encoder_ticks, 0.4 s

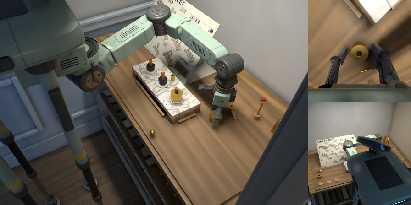R joints -16 102 88 104 78 89 137, 623 -294 44, 0 0 -100, 71 71 0, 66. Torso joints 616. Base. Camera 80 -755 838, 34 59 -73, 87 -50 0
1866,3205,3051,3227,2938,3064,3611,66,616,0,0,2048

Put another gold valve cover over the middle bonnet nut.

1865,3205,3051,3228,2938,3063,3611,26,616,0,0,2048
